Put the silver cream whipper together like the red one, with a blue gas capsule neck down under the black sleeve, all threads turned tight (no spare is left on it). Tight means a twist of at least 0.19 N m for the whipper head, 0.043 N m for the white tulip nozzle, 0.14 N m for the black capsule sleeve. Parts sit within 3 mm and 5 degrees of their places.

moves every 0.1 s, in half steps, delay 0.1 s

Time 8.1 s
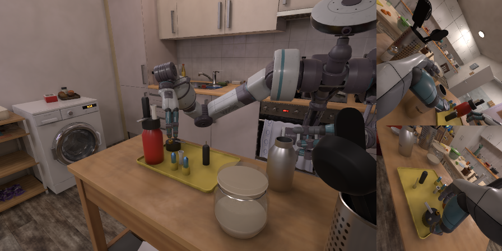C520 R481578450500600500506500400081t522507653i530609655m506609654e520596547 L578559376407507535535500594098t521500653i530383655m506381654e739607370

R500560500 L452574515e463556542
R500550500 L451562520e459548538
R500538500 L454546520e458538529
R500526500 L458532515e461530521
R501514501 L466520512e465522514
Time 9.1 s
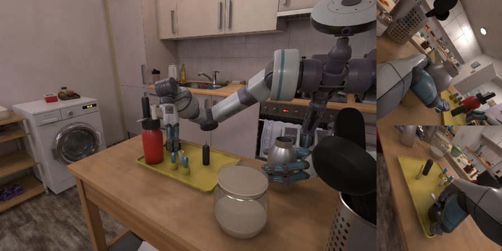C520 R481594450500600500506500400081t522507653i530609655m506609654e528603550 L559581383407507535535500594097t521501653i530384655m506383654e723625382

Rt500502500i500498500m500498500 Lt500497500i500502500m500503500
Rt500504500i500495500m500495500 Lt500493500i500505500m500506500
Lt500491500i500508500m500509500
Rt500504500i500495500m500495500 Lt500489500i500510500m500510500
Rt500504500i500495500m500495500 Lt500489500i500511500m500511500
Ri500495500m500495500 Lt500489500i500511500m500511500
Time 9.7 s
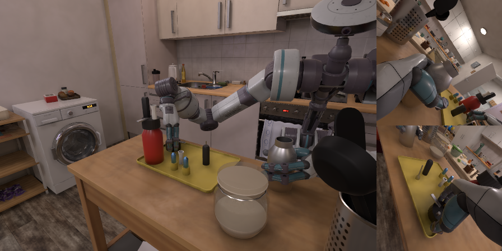C520 R481594450500600500506500400071t522512653i530603655m506604655e528603550 L559581383407507535535500594076t521490653i530394655m506394654e723625382

Rt500504500i500495500m500495500 Lt500490500i500511500m500511500
Rt499504500i500495500m500495500 Lt500491500i500511500m500511500
Ri500495500m500495500 Lt500503500i500511500m500511500
Rt500501500i500499500m500499500 Li500498500m500511500
Rt501509499i500496499m500499499 L499500501m500511500
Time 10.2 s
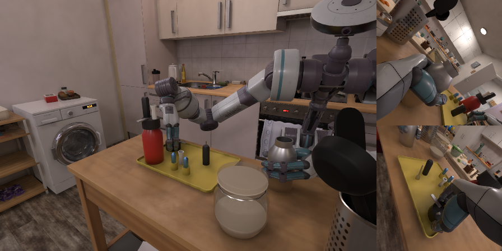C520 R481594450500600500506500400063t521514654i530597655m506597655e528603550 L559581383407507535535500594053t521483653i530408655m506412655e723625382

Rt501516499i500492499m500497499 Lt500494500i500504500m500499500
Rt501518498i500489499m500495499 Lt501487499i500512498m500498499
Rt501519498i500487499m500492499 Lt501481498i500516497m500500498
R500496500 Lt501482498i500513498
R500484500
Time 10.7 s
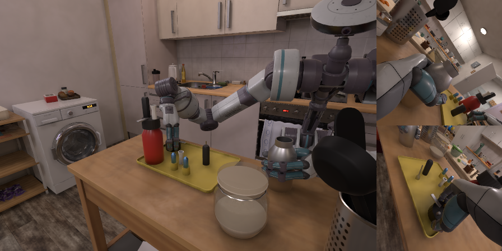C520 R481594450500600500506500400060t522516653i530597655m506597654e528603550 L559581383407507535535500594045t522479653i530412654m506416653e723625382

R500466500500496500500
R504442501500482500500
R511418503500462500500e445428506
R526398505500440500500e430386516
R540388505501422499500e424364513
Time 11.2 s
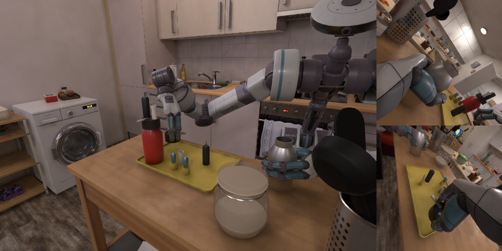C520 R482580450499600500524500403058t522517653i530594655m505597655e521595549 L559581383407507535535499594044t521478652i530411654m506417653e723624382

R555394503501412499500e428368498
R568404498500406497500e434390476
R578416494501404496500 L500502500
R583424491503404497500 L500504500
R590436483503404500500
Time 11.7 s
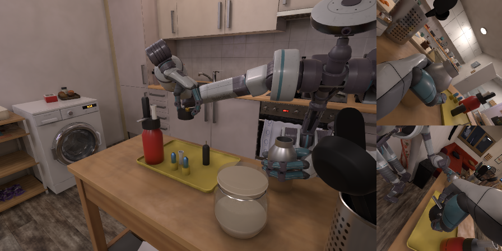C520 R497557450499600499583500444057t522517653i530593655m505597655e503566546 L559581383407507535535500594044t521478652i530411654m506417653e723624382

R597442476501404499500 L503506500
R605448467503404497500
R608454456503408497500 L500506500
R605464448503416497500
R598472444501424499500 L500506500
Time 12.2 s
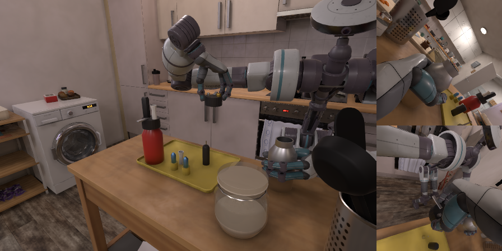C520 R525541442499600500594501534057t522517653i530593655m505597655e491536529 L559581383407508535535500594044t522478653i530411654m506417653e723624382

R592480435501432499500
R587486428500436497500e505358381
R584492417500442497500
R581498409500446497500
R575504398499450499500
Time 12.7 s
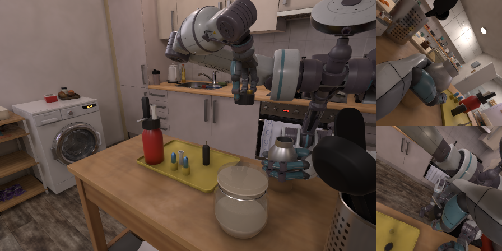C520 R548537423499600501559500581057t522517653i530593655m505597655e490497500 L559581383407508535535500594044t523478653i530411654m506417653e723624382

R569512389499456499500
R558520384499462499500
R545530380499468499500
R531540386497474500500
R519552402497480500500e533512396
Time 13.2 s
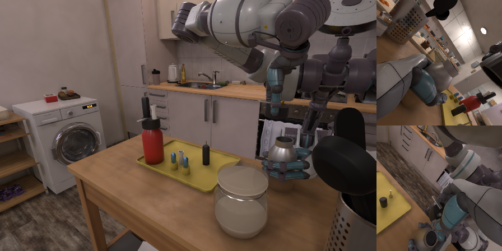C520 R564542394500600501527499596057t522517653i530593655m505597655e502477461 L559581383407508535535500594044t523478653i530411654m506417653e723624382

R508554430497488500500e514534427
R499546463
R495528487i499492498m501492498
R497510500497500500500
L500506500500500503500
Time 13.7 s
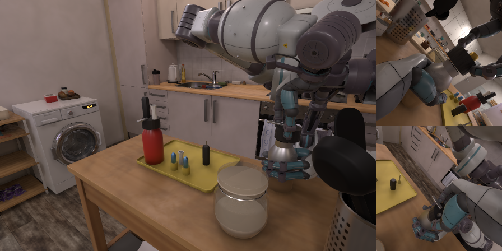C520 R566552381500600501519499598057t522517653i530593654m505597655e507481443 L559581383407508535535500594044t523478653i530411654m506417653e723625382

hold
hold
hold
R497504500
R494510500t501515498i499494499
R496516499t500513498i499495499m501493498 Lt498486498
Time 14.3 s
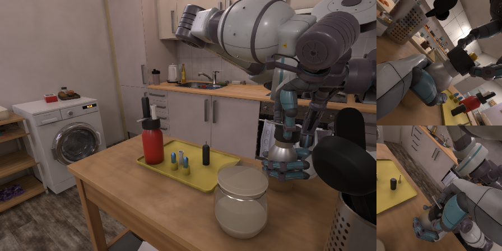C520 R566553381500600500519500598057t522517653i530593654m505597655e506482444 L559581383407508535535500594044t523478653i530411654m506417653e723625382

R499516499
R500514500t500512499i499496500m501494499
R500512500499500499500t499511499
hold
R501508499500502500500
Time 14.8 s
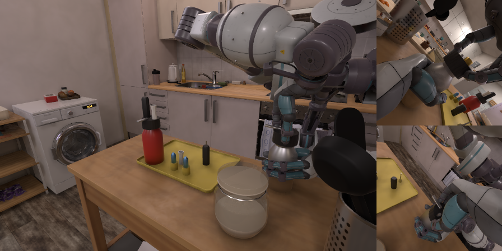C520 R565556381500600500519500598058t523517653i530594654m506597654e506483443 L559581383407508535535500594043t523478652i530411654m506417653e723625382

R501508499500516500500
R501508501500536500500t498511499
R502510504499566499500
R504510504497592500500
R506508506497606500500
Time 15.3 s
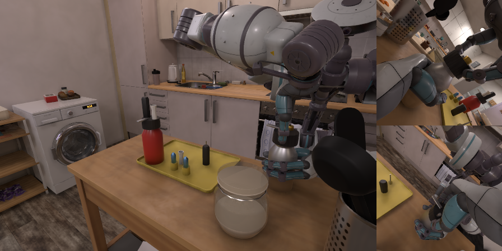C520 R566556382500600499543501590058t523517653i529594655m506597654e503484448 L559581383407508535535500594043t523478652i530411654m506417653e723625382

R507508504499610499500
R508508500497612497500
R508508500497612497500
R507508498497608497500
R507508496497604497500
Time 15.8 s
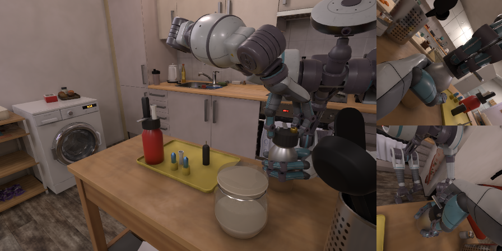C520 R567556383498600498599502514059t523517653i529594655m506597654e495487474 L559581383407508535536500593043t523478652i530411654m506417653e724624382

R506508494496596499500
R506508494496588499500
R503508494497580497500
R503508494499572499500
R503508494497568500500
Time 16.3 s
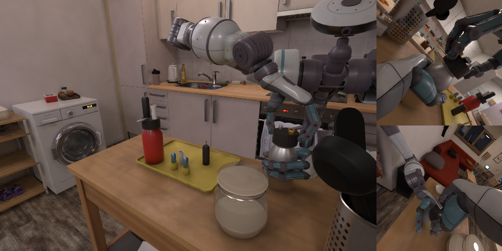C520 R569556382498600498577500436059t522517653i529594655m506597654e495483494 L559581383407508536536500593043t523478652i530411654m506417653e724624382

R500508494497562500500 L499506499
R498508496497558500500e564398505
R497508494499556501500e575392491
R498508496500554500500e560418483
R498508496500556500500e522472480
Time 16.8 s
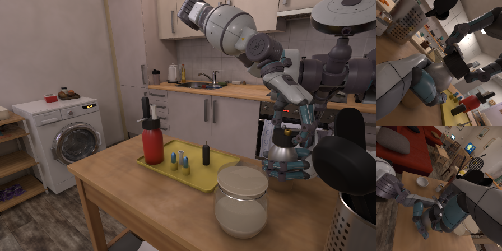C520 R570556381497600498531499405059t522517653i529594655m506597655e509459497 L559581383407507536536500593043t522478652i530411654m506417653e723624382

R494508494497562500500e499500472
R494508494497568500500e503498456
R496508493499580501500e498506429
R494508492500592503500e490522403
R491508492499600501500e504512382
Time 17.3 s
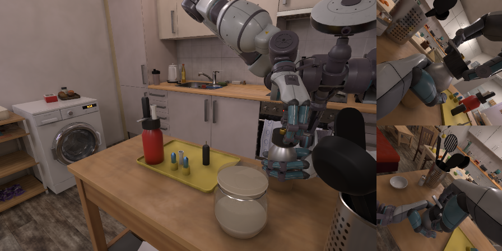C520 R570556380497600499473498404059t521517653i529594655m506598655e512455488 L559581383407508535535500593043t522478652i530411654m506417653e723624382

R490508493499604501500e526496371
R491508495499606501500e532502368
R491508497500606503500e541500376
R490508499500606503500e537510386
R492508500500604503500e538508401
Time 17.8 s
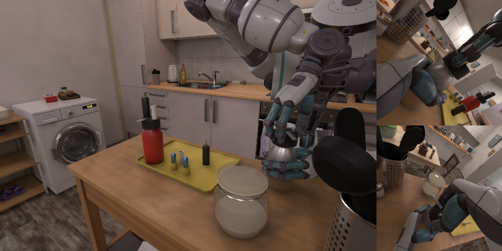C520 R568556378499600500407499464059t522517653i529594655m506598655e516457459 L559581383407508535535500594043t522478652i530411654m506418653e723625382

R493506502503586503500e533502430
R496506502503560503500
R497506503501532501500
R499506501501512501500
R499506501
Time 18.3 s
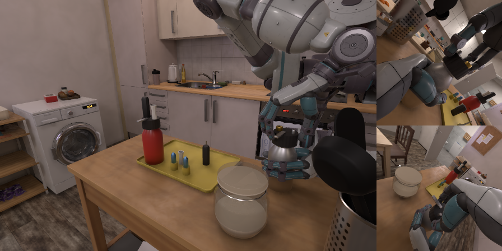C520 R567557378499600500404499528059t521517653i529594655m506598655e523457444 L559581383407508535535500594043t522478652i530411654m506418653e723625382

hold
Rt500509500i500496500m500495499
Rt500504500i500498500m500498500
R500506500501498501500t500499500i500500499m500501500
R500506500501496501500i500501500
R500504500500494500500t500499500m500501500 Lt497486498
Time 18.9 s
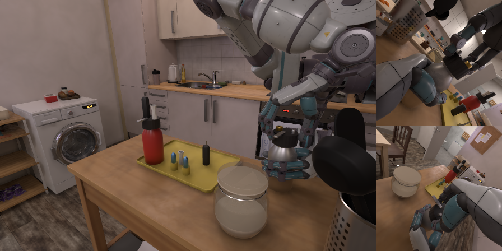C520 R566557378498600501404498528060t522516653i529595655m506599655e523457444 L559581383407508535535500594043t522478652i530411654m506418653e723625382

R500482500500494500500t500499500i500501500m500501500
R500454500500490500500t500498500i500502500m500502500e498488526
R503446500500468500500t500494500i500507500m500506500e486492541
R506458500500438500500t500493500i500511500m500508500e470502555
R506478500500412500500t500495500m500506500e452520571
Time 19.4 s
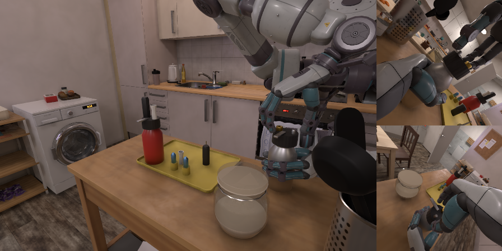C520 R567550378498600501401498516067t522513653i529599655m506602655e522455449 L559581383407508535535499594043t522478652i530411654m506418653e723625382

R506492500501396499500t500498500e433542585
R506500503501390499500e419566597
R506502503500390497500
R506504506500396497500t500501500
R504500504498402496500e428602602
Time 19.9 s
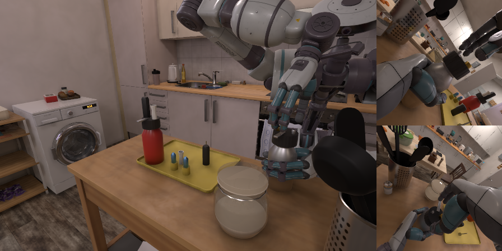C520 R569547379496600501420498440079t522508653i529607655m506608655e506467471 L559581383407508535535499594043t522478652i530411654m506418653e723625382

R504500504498406496500
R502502504501412496500
R500502506501416496500e465586560
R500502503501420496500
R497502503501424496500
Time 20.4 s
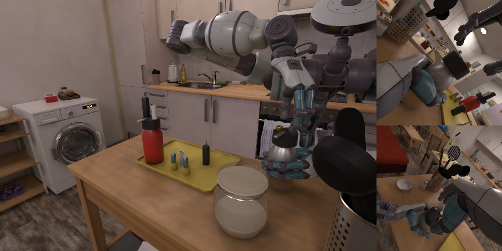C520 R570546380496600500501500400078t522509653i529607655m506608655e492489491 L559581383407508535535499594043t522478652i530411654m506418653e723625382

R497500503501426496500
R497500503501426496500
R496502502503426497500e491528483
R494502500503422497500
R496502502503420497500
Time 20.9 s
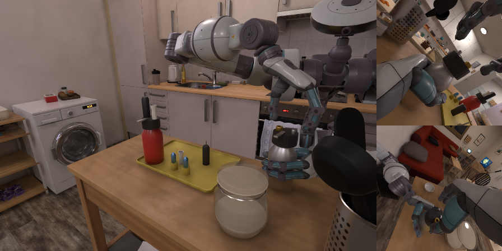C520 R569546382497600499564501424078t522509653i529607655m506608655e489499494 L559581383407508535535499594043t522478652i530411654m506418653e723625382

R496502502504414498500
R494502500504408498500
R494502497504400498500e510496405
R493502499504392501500
R491502497504388501500
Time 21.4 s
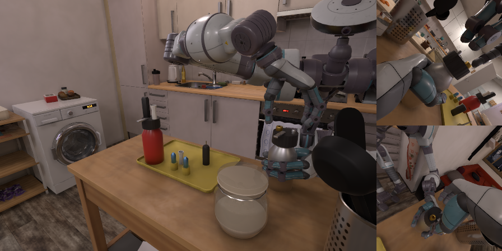C520 R568546383498600498600501494078t522509653i529607655m506608655e490500478 L559581383407508535535499594043t522478652i530411654m506418653e723625382

R493500496504386501500
R494502494506384503500e537486386
R496502493506384503500e541490390
R497502492506390503500e540490406
R497500492504400504500e543466428
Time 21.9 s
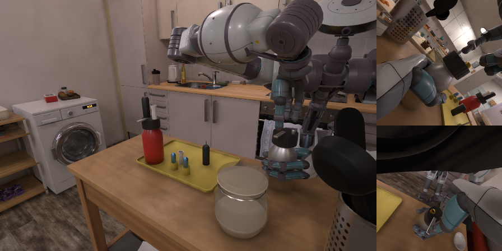C520 R566547382500600497556502583078t522509653i529607655m506608655e497496451 L559581383407508535535499594043t522478652i530411654m506418653e723625382

R497506492504410504500e547438451
R498520493502418504500e540446464
R498538496502432504500e528472471
R497554497503456503500e514498477
R497552497501478501500e504512484
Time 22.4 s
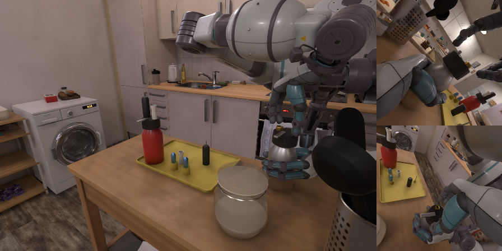C520 R566551380499600499481501598078t522509653i529607655m506608655e506487439 L559581383407507535535499594043t522478652i530411654m506418653e723625382

R499530499
R500508500499498501500
R500500500
R499500499500500500500
hold
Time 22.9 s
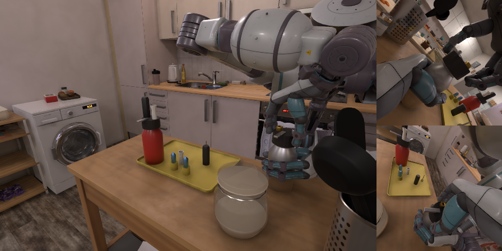C520 R565557380498600499470500596078t522509653i529607655m506608655e507489436 L559581383407508535535499594043t522478652i530411654m506418653e723625382

Rt500504500i500497500m500497500
Rt500506500i500495500m500495500
hold
Rt500505500i500495500m500495500
Rt500504500i500495500m500495500
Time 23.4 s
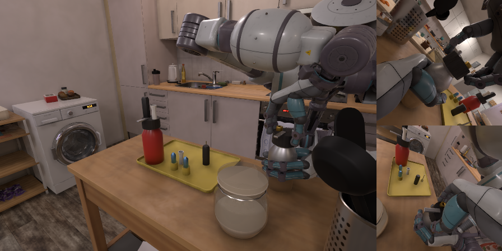C520 R565557380498600499471500596069t522514653i529603655m506603655e507489436 L559581383407508535535499594043t522478652i530411654m506418653e723625382

Rt500504500i500495500m500495500
Rt500499500i500495500m499494500
Ri500495500m499500500
Ri500495500
Rt500503500i500499500m500498499
Rt500507500i500497500m500496499
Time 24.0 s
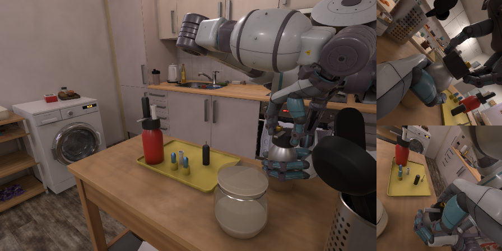C520 R565557380498600499471500596062t522515653i529596655m505599655e507489437 L559581383407508535535499594043t522478652i530411654m506418653e723625382

Rt500511499i500495499m500495499
R501502499500508500500t500511499i500493499
R500502500500524500500t500511499i500492499m501494499
R500502503500548500500
R502502504499578499500
R503502506499600499500m500494499e470512549
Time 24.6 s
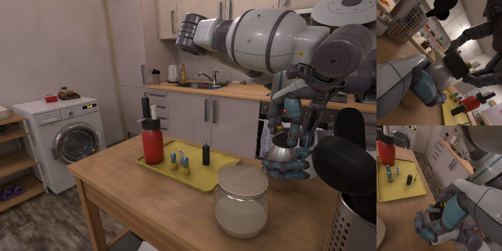C520 R565557381498600499495501600060t522516653i530595655m506598654e506488438 L559581383407508535535499594043t522478652i530411654m506418653e723625382

R503502506499608499500
R504502504499610499500
R506502503499612499500
R507502501499612499500
R507502501496612499500
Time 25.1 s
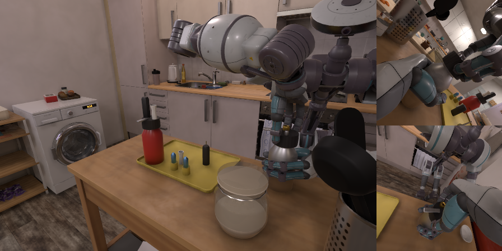C520 R567557382497600501581502558059t522516653i530594655m506597654e498490455 L559581383407508535535499594043t522478652i530411654m506418653e723624382

R507502498496610499500
R506502497496608499500
R507502496497602500500e483514599
R506502494497592500500
R503502494497584500500
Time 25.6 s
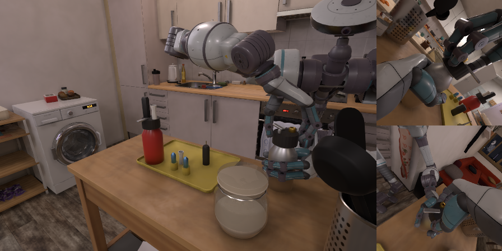C520 R569558382498600501594502466060t522515653i530594654m506596654e491493482 L559581383407508535535499594043t522478652i530411654m506418653e723624382

R503502494497576500500t500513499i500495499m500497500
R503502494497572500500
R503502494499568501500
R501502496499566501500e516460518
R500502494499566501500
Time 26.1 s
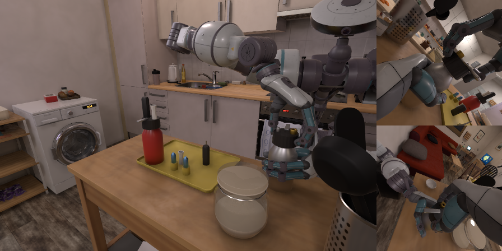C520 R569558381499600501552501415060t522515653i530594654m506597655e493488495 L559581383407508535535499593043t522478652i530411654m506418653e723624382

R500502494499566501500
R500504494499566501500e528444479
R497504494500570503500e515468464
R496502493500576503500e513476446
R494504492500584503500e515474423
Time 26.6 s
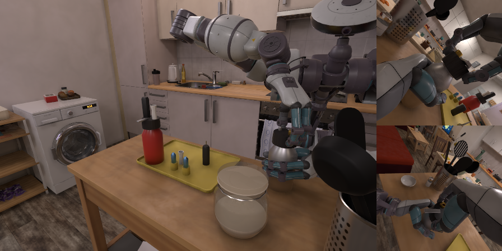C520 R569558380500600500493500400060t521516653i530594654m506597655e498476493 L559581383407507535535499594043t522478652i530411654m506418653e723624382

R496504493500592503500e524466402
R493504493500598503500e547442390
R491504495500602503500e573420385
R493502496502596504500e572434389
R494502497502574504500e541478410 Lt499487499
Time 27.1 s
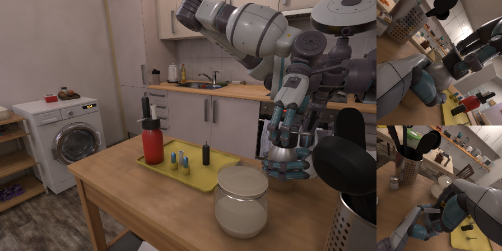C520 R568558378501600498420500440060t521516653i530594654m506597655e507465470 L559581383407508535535499593043t522478652i530411654m506418653e723624382

R494502497503548503500
R494502500503522503500e510500469
Rt503512499
hold
hold
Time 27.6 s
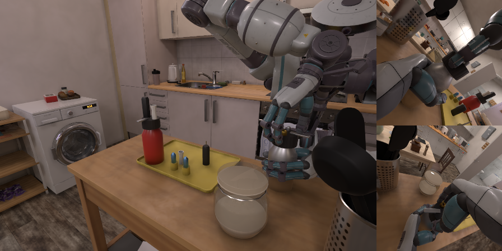C520 R568558378499600499406499465060t522516653i530594654m506597655e513462458 L559581383407508535535500594043t522478652i530411654m506418653e723624382

R499502499t501507500i500497500m500497500
R499502499500498500500t500501500i500499500m500499500
R499502499500496500500t499500500i500501500m500501500
R499498499500492500500t499499500
R500478500500484500500i500501500m500502500
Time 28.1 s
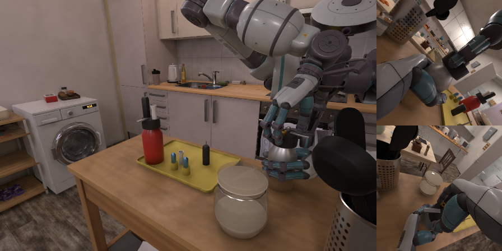C520 R568558378499600499407499463062t522514653i530595654m506598655e512462458 L559581383407508535535500594043t522478652i530411654m506418653e723624382

R503456500500472500500t500499500i500501500
R506452503500442500500t500496500i500504500m500504500
R506462503501414499500t500493500i500510500m500508500e438558598
R503478506501402499500t500495500i500510500e426588604
R502490504501402499500t500498500e430600597
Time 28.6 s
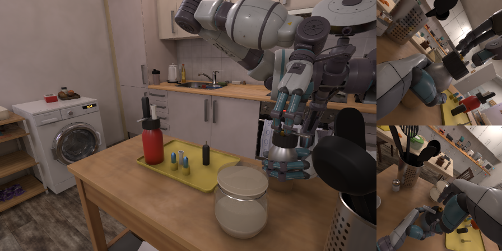C520 R569548378499600500435499424074t522509653i530602654m506604655e505467473 L559581383407508535535500594043t522478652i530411654m506418653e723624382

R504498504500406497500i500503500
R503500503500412497500t500501500
R502500504500418497500
R500502506500422497500
R499502504500424497500e479560525
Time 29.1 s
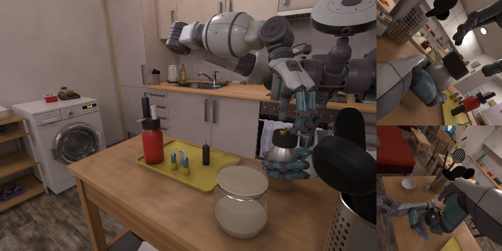C520 R570547380497600500511500401078t522509653i530607654m506607655e492488492 L559581383407508535535500594043t522478652i530411654m506418653e723624382

R497502503501426496500
R497502503501426496500
R497502503503424497500
R496502504501420499500
R494502503503418497500
